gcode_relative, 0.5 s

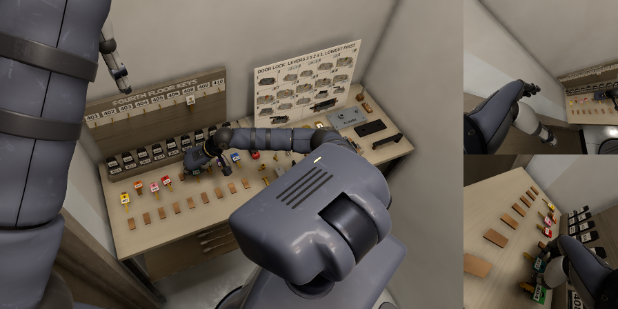R 556 -184 17, 15 -9 -98, 51 86 0, 19, tips 15 24 124, 15 71 125, 7 44 74, -10 40 66, -21 39 60. L 413 48 762, 0 0 -100, -100 0 0, 96, tips 15 12 123, 21 -106 124, 4 -106 125, -13 -107 122, -28 -104 102. Base. Camera 53 176 1061, 37 -40 -84, -73 -69 1

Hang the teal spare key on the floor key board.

T1 G91 G1 X0.0 Y0.0 Z0.0 A0.0 B0.0 C0.0 S11.8
T1 M100 (thumb) 0.1 2.0 0.3
T1 M100 (index) 0.1 -3.2 0.0
